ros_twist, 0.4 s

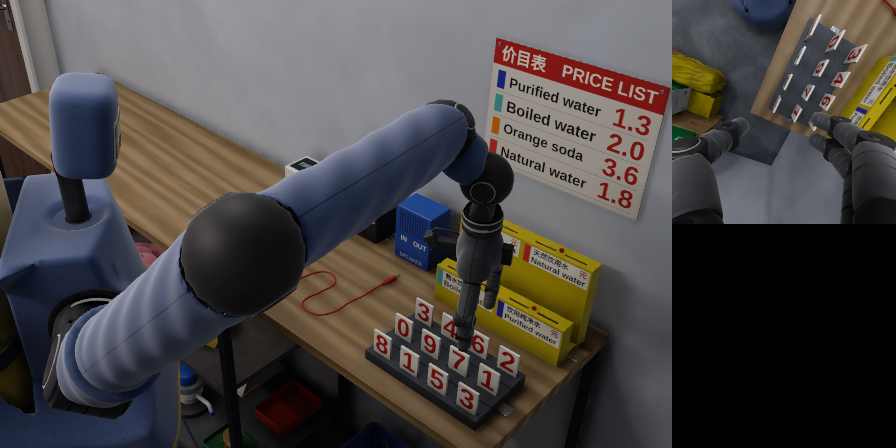R 679 -260 1078, 5 5 -100, 54 84 6, 82, tips 0 -58 177, 15 46 178, -15 46 178. Base. Camera 289 -1149 1884, 15 82 -55, 98 -18 -1

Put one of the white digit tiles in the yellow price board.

twist: {linear: {x: 0.004, y: -0.027, z: -0.167}, angular: {x: 0.05, y: -0.02, z: -0.48}}
gripper: {position: 0.050}
thumb: {thumb_x: 0.000, thumb_y: 0.034, thumb_z: 0.000}
index: {index_x: 0.000, index_y: -0.027, index_z: 0.000}
middle: {middle_x: 0.000, middle_y: -0.027, middle_z: 0.000}
cmd_vel: {linear: {x: 0.000, y: 0.000}, angular: {z: 0.000}}
